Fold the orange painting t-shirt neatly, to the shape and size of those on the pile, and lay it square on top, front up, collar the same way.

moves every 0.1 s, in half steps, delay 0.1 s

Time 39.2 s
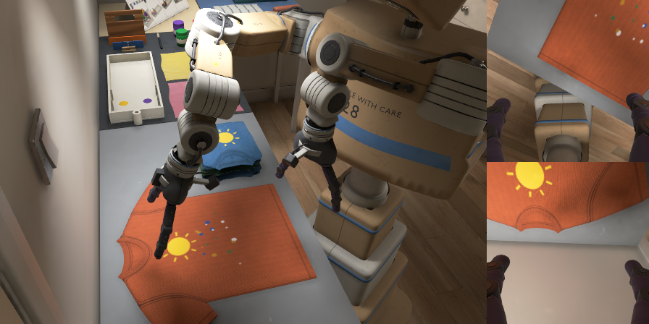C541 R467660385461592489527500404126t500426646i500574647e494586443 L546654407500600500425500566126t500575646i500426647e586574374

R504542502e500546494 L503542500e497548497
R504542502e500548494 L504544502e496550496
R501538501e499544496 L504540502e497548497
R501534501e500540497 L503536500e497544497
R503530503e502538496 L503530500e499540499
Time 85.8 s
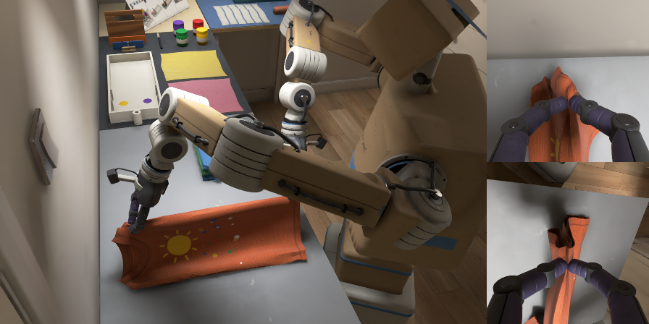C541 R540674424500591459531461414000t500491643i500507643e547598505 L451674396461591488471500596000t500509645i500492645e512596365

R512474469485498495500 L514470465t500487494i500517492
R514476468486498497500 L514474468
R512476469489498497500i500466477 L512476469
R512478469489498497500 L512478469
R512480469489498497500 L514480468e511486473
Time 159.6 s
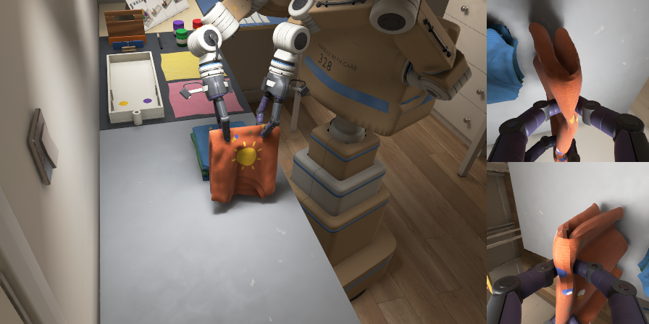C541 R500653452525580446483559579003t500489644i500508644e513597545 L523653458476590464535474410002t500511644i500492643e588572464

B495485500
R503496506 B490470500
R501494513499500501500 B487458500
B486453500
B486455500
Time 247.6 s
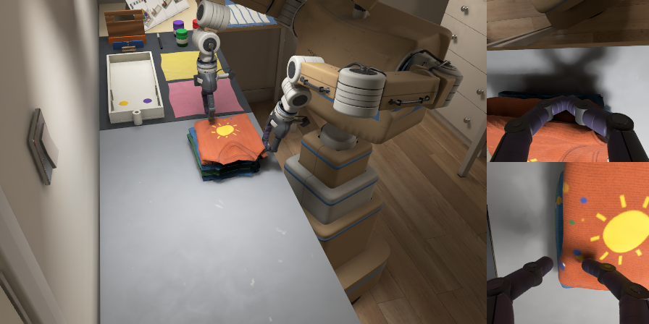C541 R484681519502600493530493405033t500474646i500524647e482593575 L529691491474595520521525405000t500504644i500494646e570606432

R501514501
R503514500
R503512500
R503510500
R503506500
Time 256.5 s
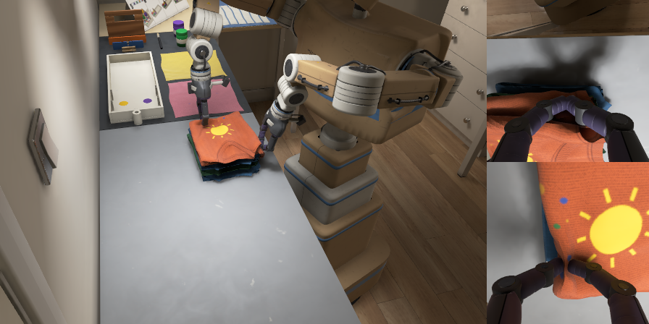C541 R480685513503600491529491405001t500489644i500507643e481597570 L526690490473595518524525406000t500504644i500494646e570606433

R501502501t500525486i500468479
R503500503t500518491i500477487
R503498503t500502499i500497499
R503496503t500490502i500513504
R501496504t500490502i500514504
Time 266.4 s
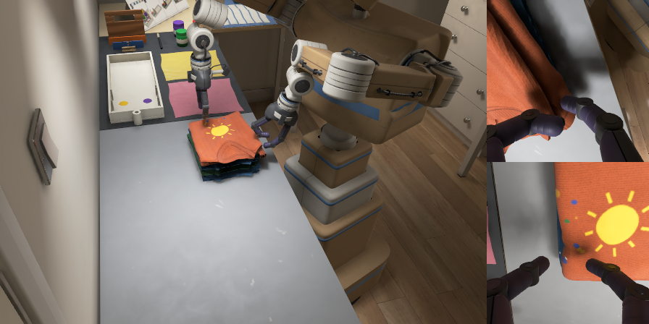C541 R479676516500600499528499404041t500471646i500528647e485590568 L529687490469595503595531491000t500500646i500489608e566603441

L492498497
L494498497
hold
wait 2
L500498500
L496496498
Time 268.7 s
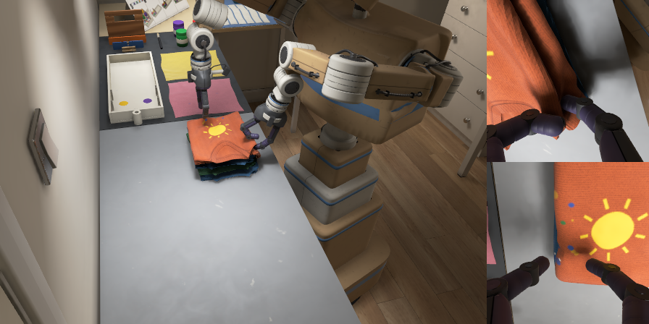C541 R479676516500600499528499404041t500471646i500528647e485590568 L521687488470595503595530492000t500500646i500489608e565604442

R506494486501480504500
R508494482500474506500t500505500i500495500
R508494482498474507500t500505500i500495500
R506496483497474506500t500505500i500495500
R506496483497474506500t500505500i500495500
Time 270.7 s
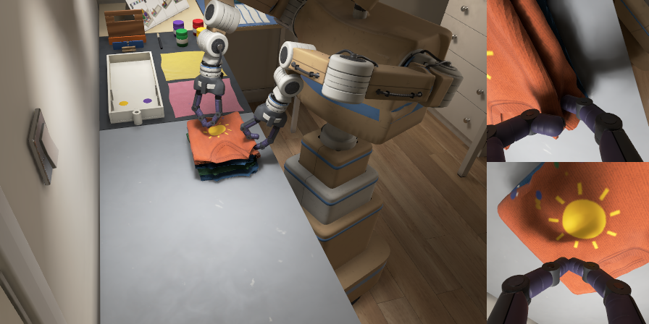C541 R484675497493598480594500466000t500495646i500507647e489587562 L522687488470595503595531492000t500500646i500489608e565604442

R509502475491464503500
R509504475490466501500
R508504476490466501500i500496498
R508504476490468501500
R508504479490470501500t500502498 Lt500501500
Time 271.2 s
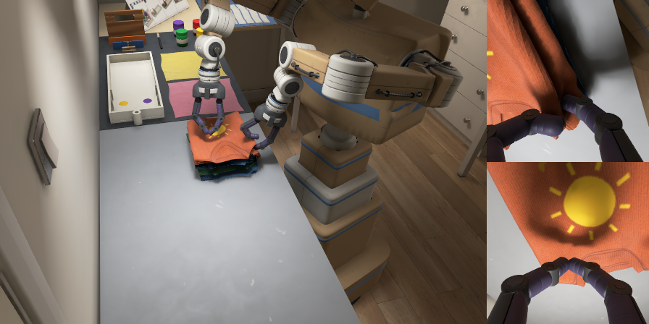C541 R486677490499596471600500497000t500494646i500507647e487590562 L521687488470595503595531492000t500500646i500489608e565604442

R508506479492472500500e497510494
R506506483493476498500t500502499
R506506486494480500500
R506508489494486500500 Lt500500501
R505510490496490498500
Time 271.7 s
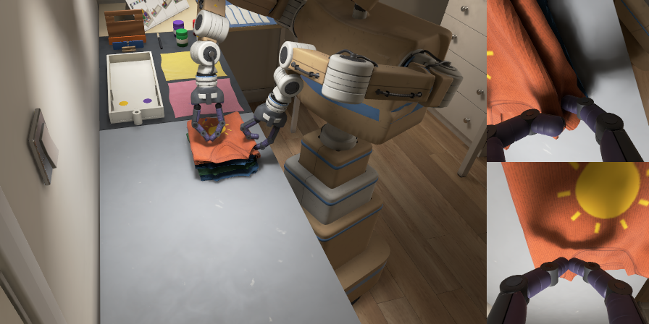C541 R487679485506594466598501519000t500494645i500507646e486592562 L521687488470595503595531492000t500500646i500489608e565604442

R504512493497492500500
R503514494497494500500
R504514496497494500500
R503514497
R503512497500498500500
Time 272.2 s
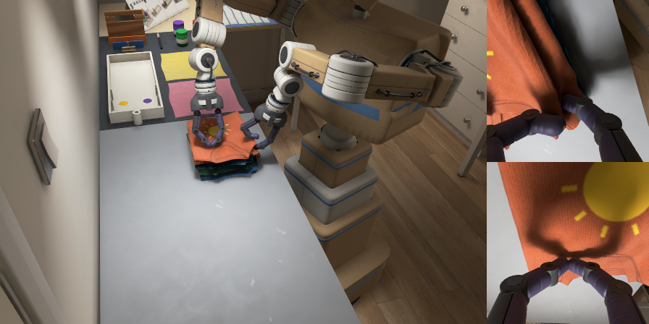C541 R487683483509593464597500526000t500494645i500507646e485595561 L521687488470595503595531492000t500500647i500489608e565604442

R503508497
R503504500t500513493i500481490
R503504500t500523486i500467478 Lt500500499
R503504500t500528481i500461470
R503502500t500527482
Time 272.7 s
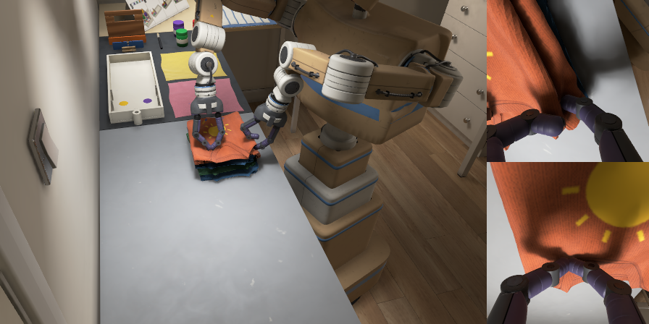C541 R487685483509593464597500526000t500496644i500506645e485597560 L522687488470595503595531492000t500500646i500489608e565604442

R503500500
R503500500t500527483
R503500500
Ri500460471 Lt500500501
hold
hold
Ri500460470
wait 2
L500498500
hold
R506498500 L499498499
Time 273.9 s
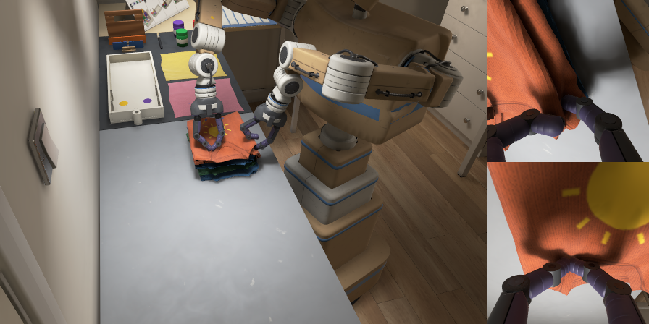C541 R487686483509593464597500526000t500497644i500506646e485598559 L521687488470595503595530492000t500500647i500489608e565604442

L496498498t500500499
R506498500 L496498498
L496498498
R506498500 L496500498t500498499
L496498498
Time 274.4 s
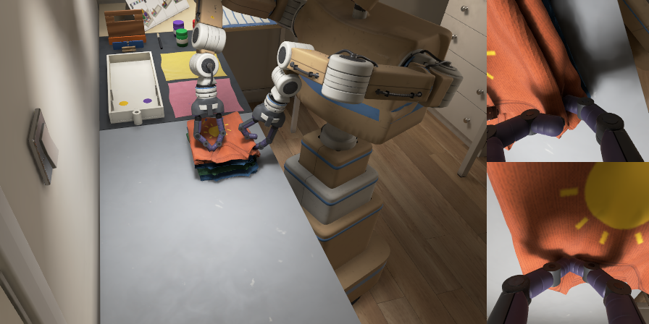C541 R488686483509593464597500526000t500496644i500506646e485598559 L520687488470595503595530492000t500501646i500489608e565604442

R506498500 L499498499t500499500
R506498500 L499498499
R506498500 L497500500t500500501e500496503
R506498500 L497498500
L499498499
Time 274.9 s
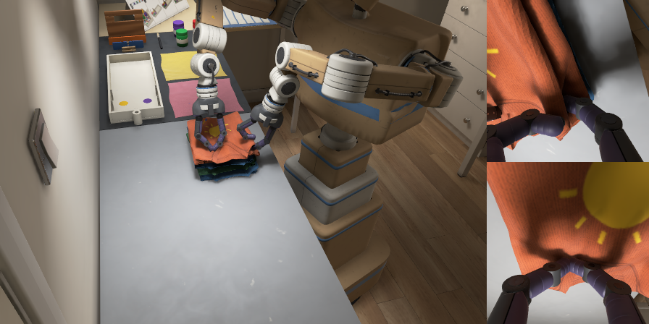C541 R489686483509593464597500526000t500496644i500506646e485598559 L519687487470595503595531492000t500499646i500489608e565604442

Lt500501501
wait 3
Lt500502501
hold
hold
R504498502 L500500500
R506500500 L499500499
L499500499
R506498500 L497500500t500502501
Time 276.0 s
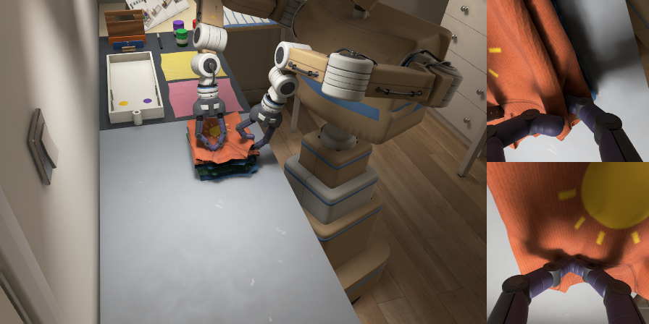C541 R489686483509593464597500526000t500496644i500506646e485598559 L518687487470595503595531492000t500500646i500489608e565603442

L497500500
R506498500 L496500498
R506500500 L496500498t500502500
R507500502 L496500498
L496500498
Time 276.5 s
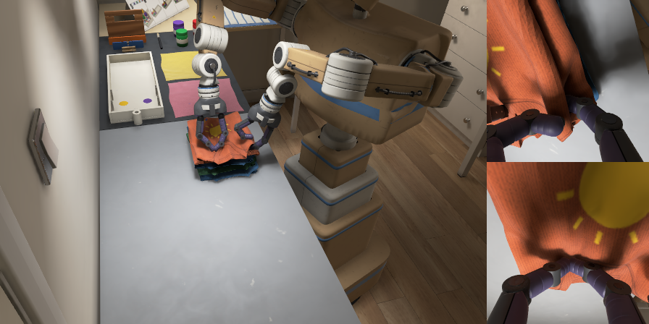C541 R490686483509593464597500526000t500496644i500506646e485598559 L517687487470595503595530492000t500500646i500489608e565604443

R506498500 L497500500t500501501
L497500500t500500501
R506498500 L497500500
L497500500
hold
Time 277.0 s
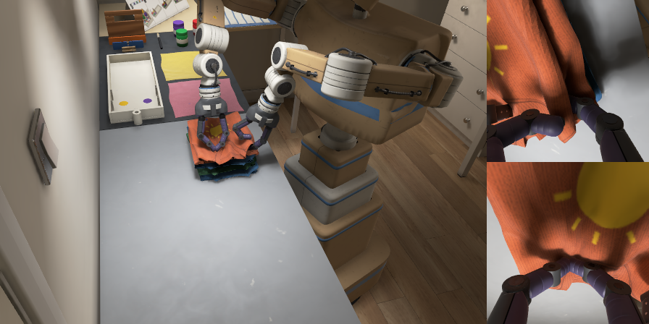C541 R491686483509593464597500526000t500496644i500506646e485598559 L516687487470595503595530492000t500500646i500489608e565604443

L500500500
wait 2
L501498501
L501494501
L501494501500500503500
L503494500t500500501
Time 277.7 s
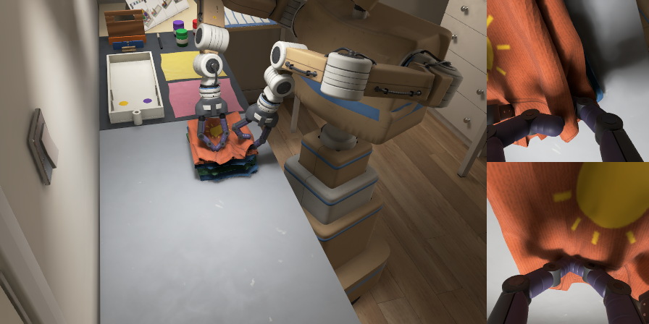C541 R491686483509593464597500526000t500497644i500506646e485598559 L515687487469595503595531492000t500501646i500489608e565604443

L503494500
L503494500
L504494502t500499500
L507496502t500499499
L508498500
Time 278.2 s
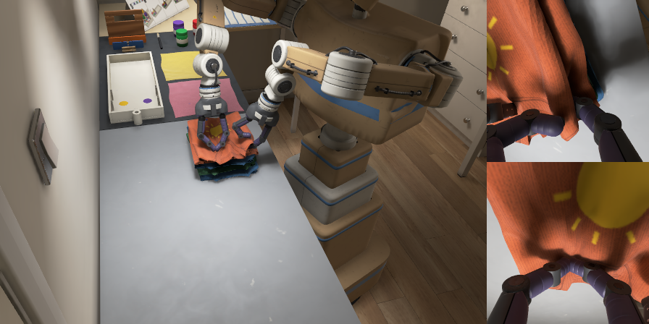C541 R491686483509593464597500526000t500497644i500506646e485598559 L516686487469595503595532492000t500500647i500489608e565603443

L511498500
L513498502
L514498503
L517498503
L520496503
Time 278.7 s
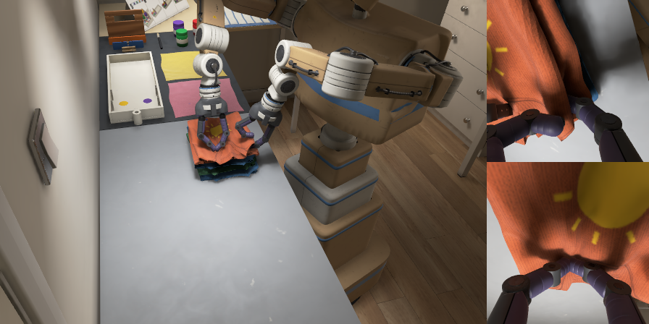C541 R491686483509593464597500526000t500497644i500506646e485598559 L518686487468595503595532492000t500500646i500489608e565603442

L520496503
L518496505
L518498505500502500500
L520498503
L520498503
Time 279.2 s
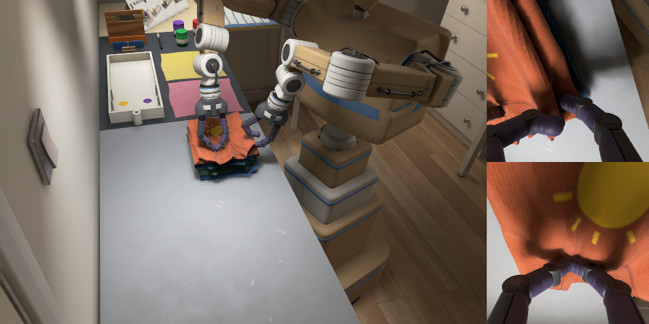C541 R491686483509593464597500526000t500497644i500506646e485598559 L522686488468595503594532491000t500500646i500489608e566603442

L520496503
L520496503499502499500
L520496503
L520496503500504500500
L520494503500506500500
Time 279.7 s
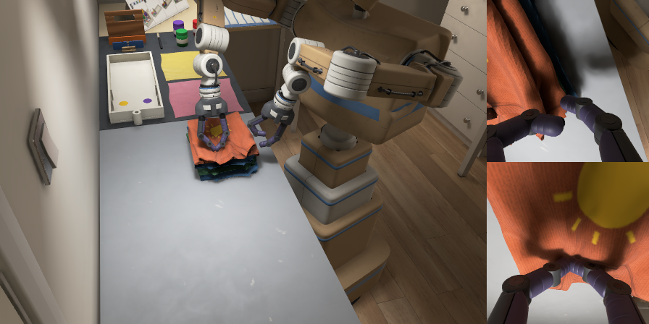C541 R491686483509593464597500526000t500497644i500506646e485598559 L527686489469595503594531490000t500500646i500489608e566602441

L520492503501508499500
L523492503500508497500
L523492503499508499500
L521490502499508499500
L521490502500508500500
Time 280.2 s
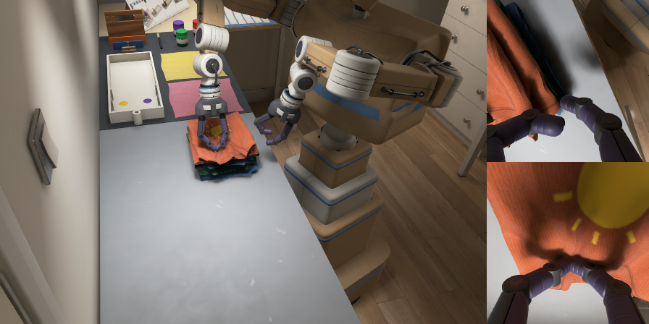C541 R491686483509593464597500526000t500497644i500506646e485598559 L531684490470595505594530484000t500500646i500489608e567601440

L521490502501508499500
L516494502
hold
hold
hold
R504494502 L503494497496512498500
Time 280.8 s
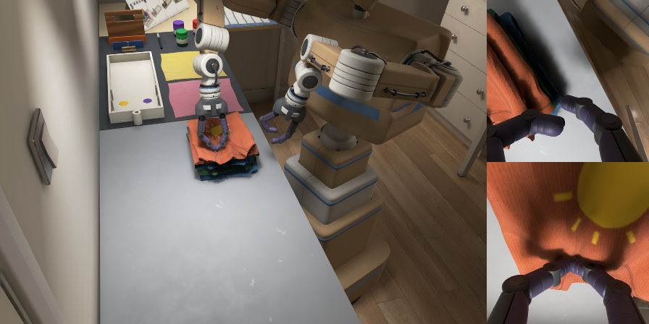C541 R491686483509593464597500526000t500497644i500506646e485598559 L535683490471595507593530479000t500500646i500489608e568600438

R504488502499498499500 L504488493494524497500
R503484503 L505486490494528497500e512486489
R501482501 L505486490493530498500e512486489
R501482501 L505486490493530498500
R501484501 L506488489493530498500
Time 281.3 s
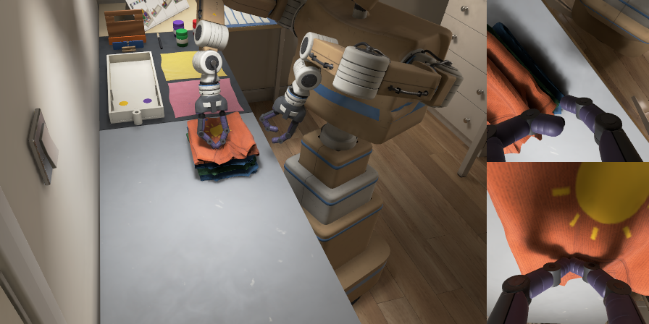C541 R491684483510592463596500527000t500497644i500506646e485596561 L535681489474596507588527461000t500500646i500489608e570597437

R503482503 L503488489494528500500
R501482504 L503488489494530500500
R501484504 L503488489493530501500
R500484506 L503490489493530501500
R498484507 L503490489493530501500
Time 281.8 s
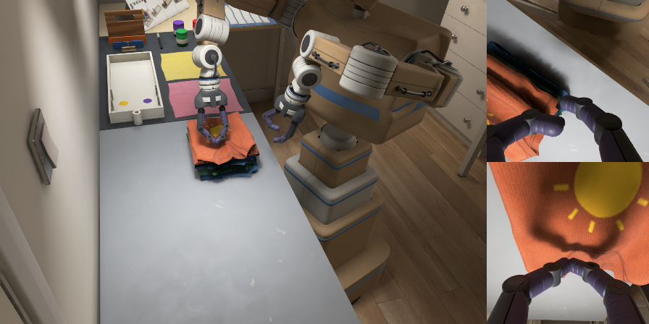C541 R491680484510593463596500527000t500497644i500506646e485594562 L536679486476597508575524438000t500500646i500489608e573596434

R497484508t500524484i500463473 L503490489493530501500
R495484510t500518489i500471481 L506492489493532501500
R494484511t500512493i500479488 L506492489493532501500
R494484511t500505496i500489494 L503492489494530503500
R494484514t500499499i500498499 L502492487494530503500
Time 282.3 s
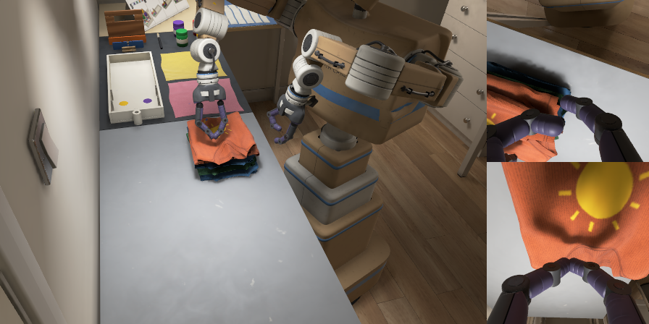C541 R489677486510592463596500527000t500496645i500506646e485592565 L536677483478597509554520418000t500500646i500489608e575594431

R492484515i500499499 L503494489494532503500
R490484515 L503494489494532503500e513490490
R488484517 L503494486493532504500e513494488
R491486517 L500494486494534505500e512500486
R494490511t500497501i500501501 L499496484494536505500e512504483
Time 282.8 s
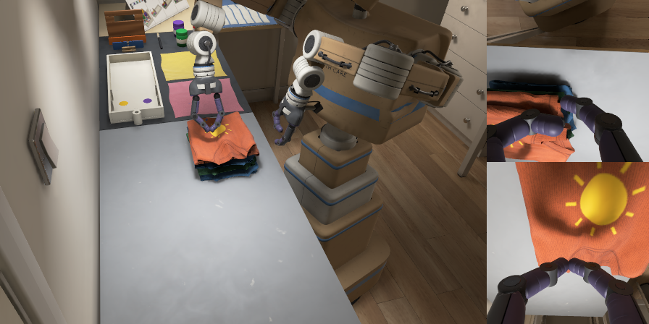C541 R486673490510592463596500527000t500493644i500507646e485590569 L536676479478597510528516405000t500500646i500489608e578593428

L496496482494536505500e513502485
Rt500498501i500500501 L493496481494536505500
L489496480497536506500
Rt500501500i500498500 L489496480497536506500
Rt500502500 L488496478496538507500
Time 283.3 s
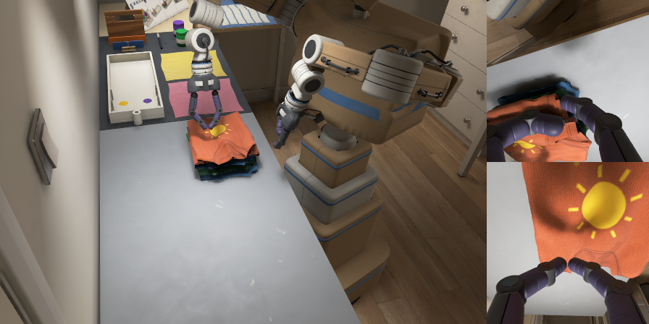C541 R485672491510593463596500527001t500491645i500508647e484590570 L534675475477596513495512401000t500500646i500489608e582593424

Rt500503498i500492496 L486496480496538507500
Rt500514492i500476486 L486496480497536508500
Rt500524485i500464474 L485496478497536508500
Rt500518489i500472481 L484496480498536507500
Rt500511494i500481489 L482496481498534507500
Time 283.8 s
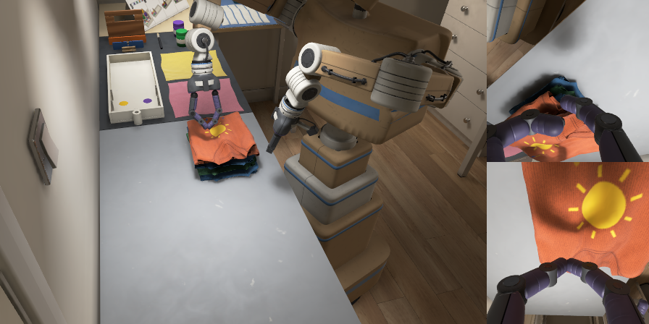C541 R485672491510593463596500527000t500493644i500504645e484590570 L530675469476595518462508408000t500500646i500489608e585595420

Rt500504497i500490494 L484498483500532508500
Rt500497500i500500499 L483498485500532508500
Ri500501500 L485498487501530507500
Rt500498500 L485498490501528507500
L486498488501526507500
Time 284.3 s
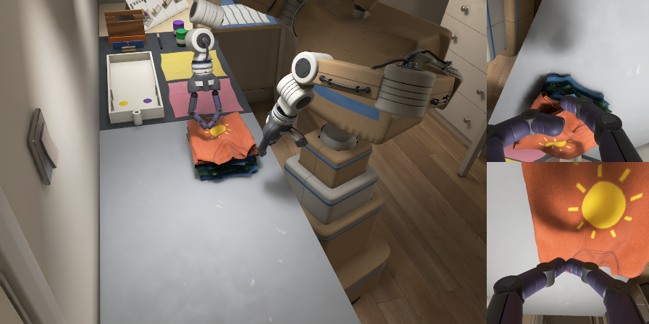C541 R485672491510593464596500527000t500491644i500504645e484590570 L526675465477594524439505421000t500500646i500489608e587597418

Rt500510495i500485492 L486500488501526507500e499500501
Rt500522489i500471480 L485500490503526506500
Rt500523486i500468476 L486500491503524506500
Rt500516491i500477484 L486502491503524506500
Rt500509495i500485491 L483504491503522506500
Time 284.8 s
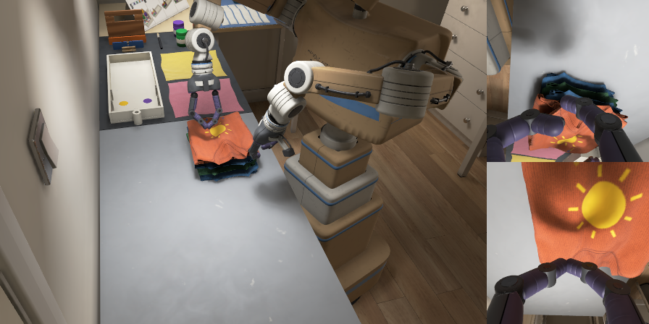C541 R485672491510593464596500527000t500493643i500503644e485590570 L521675462479592532420503440000t500500646i500489608e586597418

Rt500502499i500494497 L483504491504522504500
Rt500496501i500503501 L485504492504522504500
Rt500496501i500503501 L485504492504520504500
Ri500503501 L485506492504518504500
Rt500504498i500494497 L485508492504518504500
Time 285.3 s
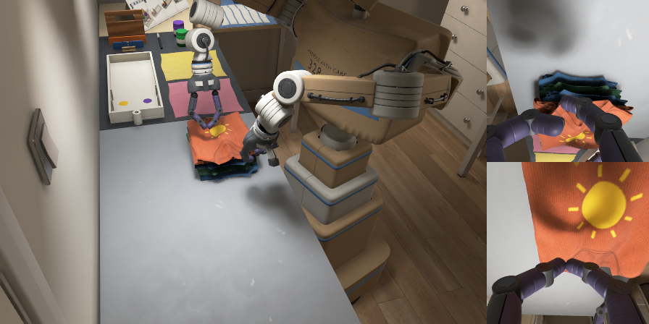C541 R485672491510593464596500527000t500490644i500505645e485590570 L517677460482590539410501456000t500500646i500489608e583599420

Rt500517492i500477486 L483508494504518504500
Rt500526485i500465474 L485506495504516504500
Rt500522487i500470477 L490502495503510503500
Rt500515491i500477485
Rt500508495i500486492
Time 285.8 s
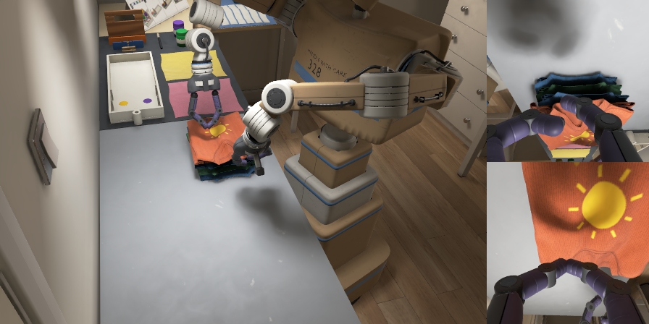C541 R485672491510593464596500527000t500493642i500503643e485590570 L512679458486588545404500470000t500500646i500489608e579602423

Rt500501499i500495498
Rt500495501i500504502
hold
hold
Rt500510496i500486493
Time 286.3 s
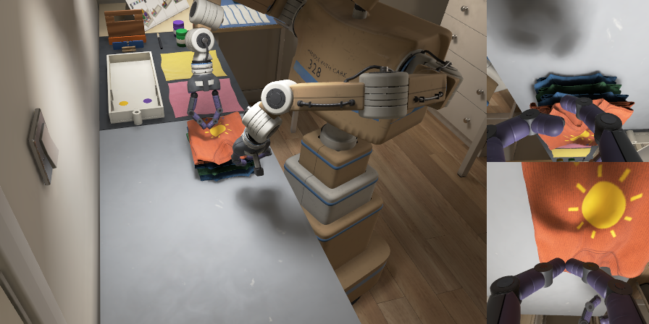C541 R485672491510593464596500527000t500488643i500505645e485590570 L512679458486588545404500471000t500500646i500489608e579602423

Rt500522489i500471480
Rt500525485i500467474
Rt500517491i500476483
Rt500510495i500484490
Rt500503498i500493496
Rt500496501i500502501
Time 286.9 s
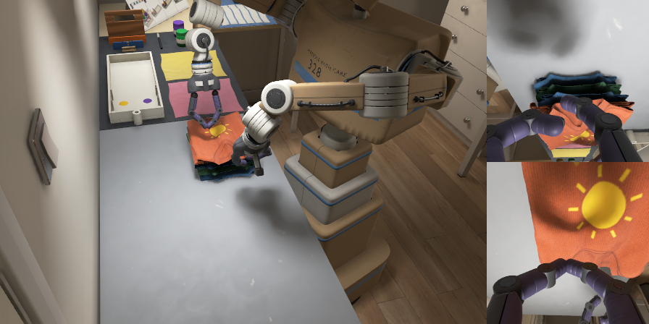C541 R485672491510593464596500527000t500492642i500503643e485590570 L512679458486588545404500471000t500500646i500489608e579602423

Rt500495501i500505502
Rt500496501i500504502
Rt500506498i500492496
Rt500519491i500474484
Rt500527485i500465473
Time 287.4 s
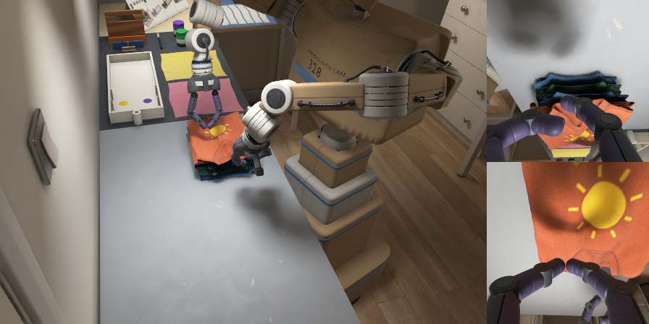C541 R485672491510593464596500527000t500491642i500503643e485590570 L512679458486588545404500471000t500500646i500489608e579602423

Rt500520489i500472480
Rt500513493i500479487
Rt500506497i500488494
Rt500499500i500497499
Rt500495501i500504502
Ri500505502
Rt500497501i500504502
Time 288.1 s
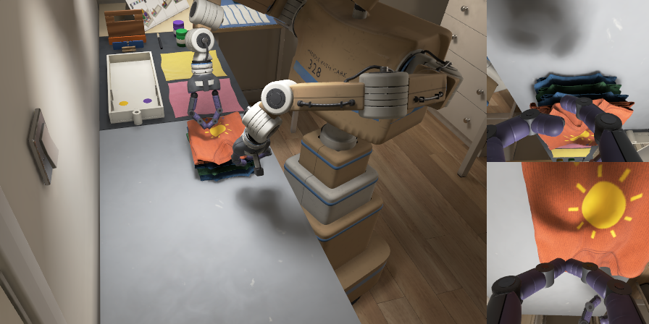C541 R485672491510593464596500527000t500490643i500504644e485590570 L512679458486588545404500471000t500500646i500489608e579602423

Rt500510496i500486492
Rt500522489i500470480
Rt500525485i500466473
Rt500518489i500474481
Rt500511494i500482489
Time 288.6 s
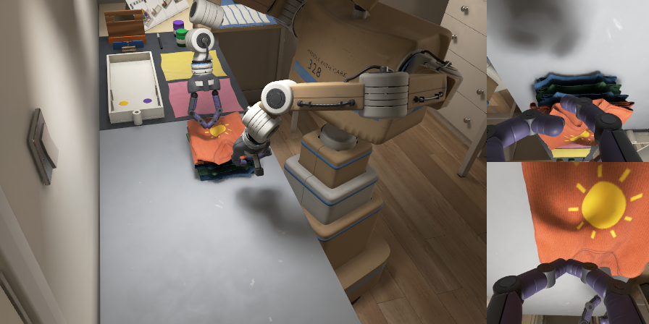C541 R485672491510593464596500527000t500493642i500503643e485590570 L512679458486588545404500471000t500500646i500489608e579602423

Rt500504497i500490495
Rt500498500i500499500
Rt500495502i500505503
Rt500496502
Rt500498501i500502501
Rt500512494i500483490
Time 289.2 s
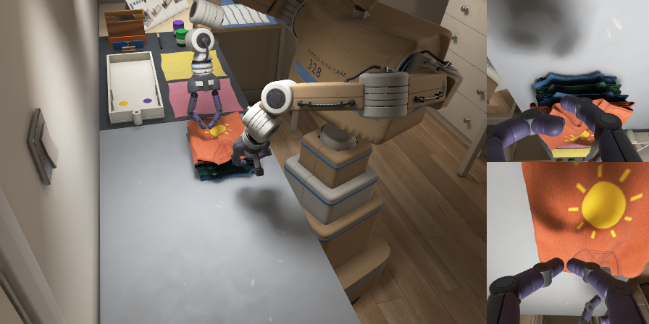C541 R485672491510593464596500527003t500487644i500507645e485590570 L512679458486588545404500471000t500500646i500489608e579602423

Rt500524487i500468477
Rt500524485i500468474
Rt500517490i500476483
Rt500510495i500484491
Rt500503498i500493496
Rt500496501i500502501
Rt500494502i500506503
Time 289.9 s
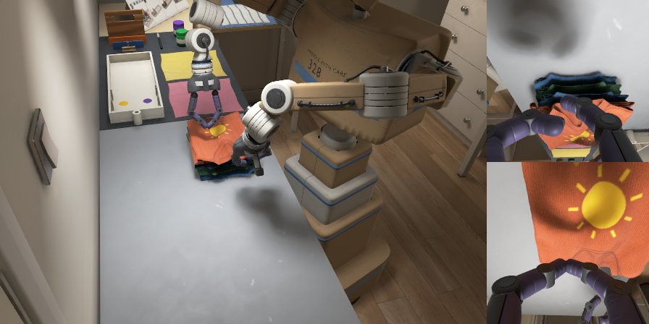C541 R485672491510593464596500527000t500491642i500503643e485590570 L512679458486588545404500471000t500500646i500489608e579602423

hold
Rt500505498i500494497
Rt500518492i500476485
Rt500527484i500464472
Rt500520488i500471479
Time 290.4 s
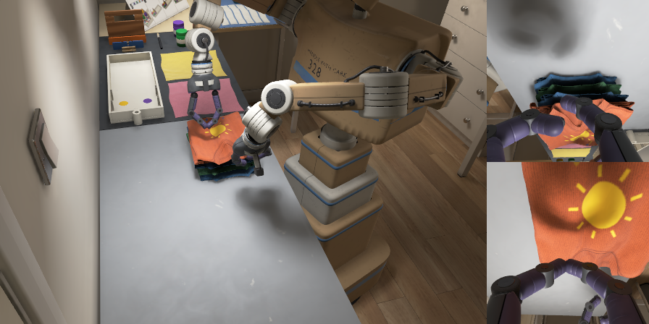C541 R485672491510593464596500527000t500491642i500503643e485590570 L512679458486588545404500471000t500500646i500489608e579602423

Rt500513493i500479487
Rt500506497i500488494
Rt500500501i500497499
Rt500495502i500505503
Rt500495501
Rt500497501
Rt500511495i500484491
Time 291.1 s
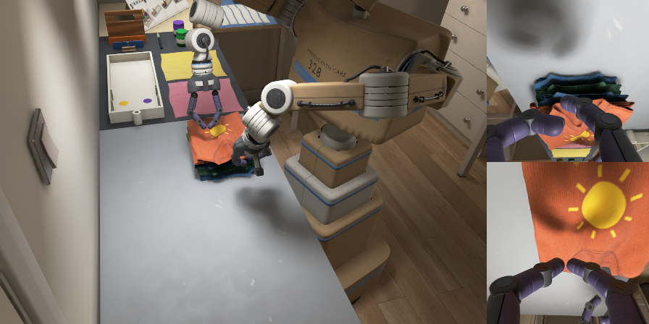C541 R485672491510593464596500527003t500487643i500507645e485590570 L512679458486588545404500471000t500500646i500489608e579602423

Rt500523488i500469478
Rt500525485i500466473
Rt500517491i500476483
Rt500510495i500484490
Rt500503498i500493496
Rt500497501i500502501
Rt500494502i500505503
